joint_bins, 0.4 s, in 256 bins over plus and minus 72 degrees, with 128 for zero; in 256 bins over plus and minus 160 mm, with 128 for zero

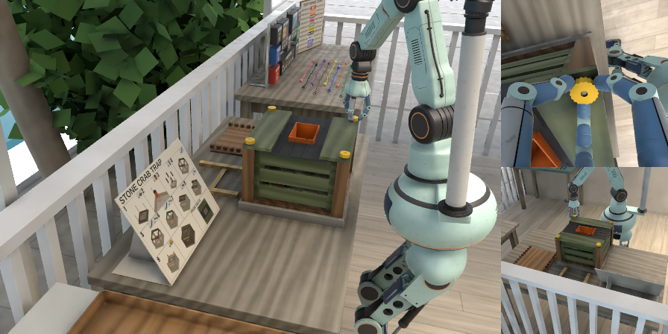R joints 53 13 122 9 42 164, 230 -312 275, 0 1 -100, -73 68 1, 28, tips 0 -22 146, 19 10 146, -20 10 147. Torso joints 287. Base. Camera 164 1430 951, 23 -85 -47, -96 -27 3

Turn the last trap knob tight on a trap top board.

128 128 128 127 128 53 78 128 121 129 135 131 129 121 134 128 128 128 128 128
